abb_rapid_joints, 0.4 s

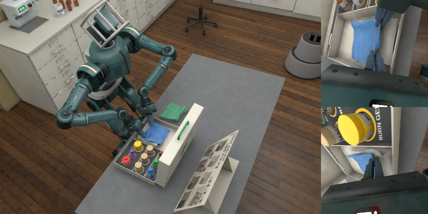R joints 100 77 -121 131 -131 51 155, 425 -281 37, 53 12 -84, -85 -3 -53, 4. L joints 90 -4 -110 97 -137 53 26, 421 -188 38, 48 -48 -74, -84 -1 -54, 6. Torso joints 326. Base. Camera 1072 -1016 1343, -38 55 -74, 87 49 -8
T_ROB_R: MoveAbsJ [100.0,77.2,-121.1,130.8,-130.6,50.7,155.0], vmax, fine, tool0;
T_ROB_R: g_MoveTo 4.4;
T_ROB_L: MoveAbsJ [90.1,-3.6,-110.2,97.4,-137.4,52.9,26.1], vmax, fine, tool0;
T_ROB_L: g_MoveTo 5.7;
Set_torso [326.4];
Set_base [0.0,0.0,0.0];

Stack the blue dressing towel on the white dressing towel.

T_ROB_R: MoveAbsJ [100.3,77.1,-120.8,130.4,-129.7,50.8,154.4], vmax, fine, tool0;
T_ROB_R: g_MoveTo 19.4;
T_ROB_L: MoveAbsJ [90.2,-3.5,-110.1,97.1,-137.0,52.8,25.9], vmax, fine, tool0;
T_ROB_L: g_MoveTo 20.7;
Set_base [0.0,0.1,0.0];
